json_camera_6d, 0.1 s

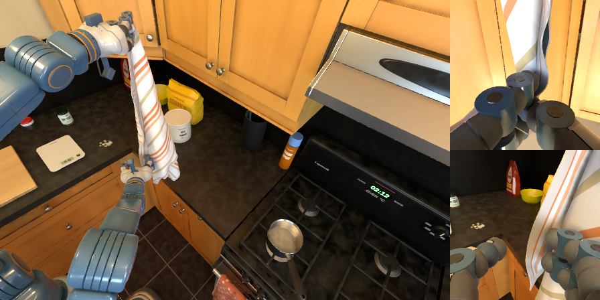R -345 49 865, -23 -58 78, 97 -11 20, 37, tips 0 -30 116, 15 29 117, -15 29 117. L -232 -292 515, 39 -66 64, -92 -34 21, 0, tips 0 -1 112, 23 4 113, -22 -1 116. Camera 1870, 8 -67 -74
{"right": {"position": [-0.345, 0.049, 0.865], "rotation": [0.035, -0.807, -0.589, 0.974, -0.105, 0.202], "gripper": 0.037, "thumb": [0.000, -0.030, 0.116], "index": [0.015, 0.029, 0.117], "middle": [-0.015, 0.029, 0.117]}, "left": {"position": [-0.232, -0.292, 0.515], "rotation": [-0.078, 0.669, 0.739, -0.919, -0.336, 0.207], "gripper": 0.000, "thumb": [0.000, -0.001, 0.112], "index": [0.023, 0.004, 0.113], "middle": [-0.022, -0.001, 0.116]}}

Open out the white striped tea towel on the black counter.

{"right": {"position": [-0.344, 0.053, 0.870], "rotation": [0.035, -0.807, -0.590, 0.974, -0.105, 0.201], "gripper": 0.033, "thumb": [0.000, -0.029, 0.116], "index": [0.015, 0.027, 0.117], "middle": [-0.015, 0.027, 0.117]}, "left": {"position": [-0.230, -0.290, 0.515], "rotation": [-0.078, 0.670, 0.738, -0.944, -0.289, 0.162], "gripper": 0.000, "thumb": [0.000, -0.014, 0.101], "index": [0.015, 0.010, 0.108], "middle": [-0.016, 0.011, 0.108]}}
